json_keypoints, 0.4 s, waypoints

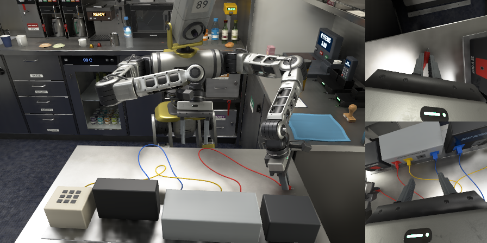R 501 -39 177, 55 -11 -83, -19 -98 -1, 60. L 575 258 16, 20 28 -94, 81 -59 0, 13. Base. Camera 1204 -165 676, -85 11 -52, 13 99 -1
{"right": {"points": [434.6, -26.3, 275.8, 508.7, 0.1, 176.9, 493.2, -78.0, 176.4]}, "left": {"points": [550.5, 224.7, 128.9, 588.2, 248.4, 16.2, 561.8, 267.4, 16.1]}, "base": [0.0, 0.0, 0.000]}

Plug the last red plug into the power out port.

{"right": {"points": [433.6, -25.9, 274.6, 508.7, 0.6, 176.4, 493.6, -77.6, 176.1]}, "left": {"points": [551.2, 224.0, 139.8, 583.9, 251.3, 27.2, 567.3, 263.2, 27.1]}, "base": [-0.1, 0.1, 0.000]}
